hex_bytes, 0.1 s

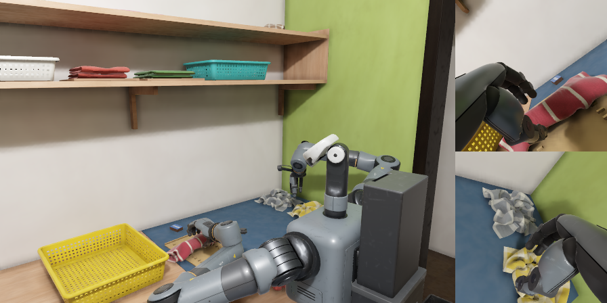R 315 518 1511, 1 100 4, 16 -4 99, 46, tips 17 16 124, 26 78 125, 6 79 125, -15 79 121. L -114 587 1182, -36 82 44, 52 57 -63, 47, tips 17 -15 124, 26 -78 125, 6 -78 124, -15 -78 121. Base. Camera 663, 0 20 98, 100 2 0

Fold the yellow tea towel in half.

7F58308427FB7FA72683D80080080080080080080080080080080080080080080080080080082D800800800800800800800800800800800800800800800
